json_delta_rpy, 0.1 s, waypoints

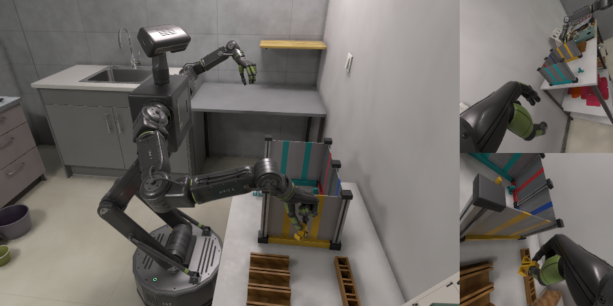R 559 -464 188, 24 -25 -94, 72 69 0, 1, tips 15 35 124, 16 57 125, 6 45 63, -10 42 56, -22 41 51. L 341 424 337, 22 -26 -94, -60 72 -35, 44, tips 15 -17 124, 23 -76 125, 6 -76 125, -10 -40 66, -21 -39 60. Base. Camera 427 -1115 793, -10 86 -50, 99 12 0

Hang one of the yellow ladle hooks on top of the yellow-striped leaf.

{"right": {"position": {"x": -12.4, "y": 32.0, "z": 33.0}, "rotation": {"roll": 0.1, "pitch": 0.1, "yaw": 13.6}, "thumb": {"thumb_x": 1.5, "thumb_y": 10.6, "thumb_z": -3.4}, "index": {"index_x": 1.4, "index_y": -9.9, "index_z": -3.6}, "middle": {"middle_x": -0.1, "middle_y": -1.0, "middle_z": 1.1}, "ring": {"ring_x": 0.2, "ring_y": -0.1, "ring_z": 0.1}, "little": {"little_x": 0.6, "little_y": -0.7, "little_z": 0.5}}, "left": {"position": {"x": 0.2, "y": -0.1, "z": 0.0}, "rotation": {"roll": -0.1, "pitch": -0.1, "yaw": 0.2}, "grip": 0.47, "thumb": {"thumb_x": 0.2, "thumb_y": 0.3, "thumb_z": 0.1}, "index": {"index_x": 0.0, "index_y": 0.0, "index_z": -0.2}, "middle": {"middle_x": 0.0, "middle_y": 0.1, "middle_z": 0.0}, "ring": {"ring_x": 0.0, "ring_y": 0.0, "ring_z": -0.4}, "little": {"little_x": 0.2, "little_y": 0.0, "little_z": 0.0}}, "base": {"forward": 0.0, "left": 0.2, "turn_left": 0.0}}
